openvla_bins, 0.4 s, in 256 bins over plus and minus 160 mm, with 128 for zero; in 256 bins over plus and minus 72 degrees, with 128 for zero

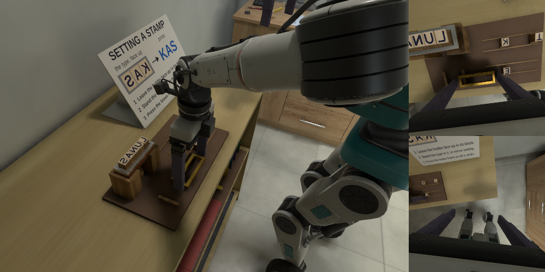R 205 -337 746, -5 73 68, 64 -49 59, 128. L -34 76 667, -7 76 65, 39 -58 72, 119. Base. Camera 545, 5 -73 -68

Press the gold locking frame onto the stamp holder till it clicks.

128 128 128 128 128 128 255 128 130 130 128 127 129 202 128 128 128
